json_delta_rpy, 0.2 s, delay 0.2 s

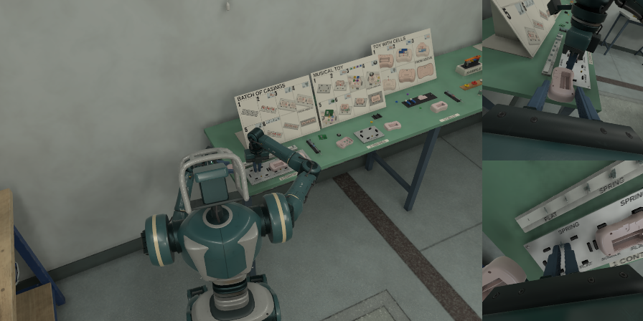R 533 -240 842, -1 0 -100, 0 -100 0, 9. L 521 -105 898, 22 -86 -46, -97 -25 0, 49. Base. Camera -866 30 2242, 72 -10 -68, -19 -98 -6

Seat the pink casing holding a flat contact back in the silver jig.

{"right": {"position": {"x": 4.7, "y": 0.9, "z": 0.0}, "rotation": {"roll": 0.1, "pitch": 0.0, "yaw": 2.8}}, "left": {"grip": 0.39}}
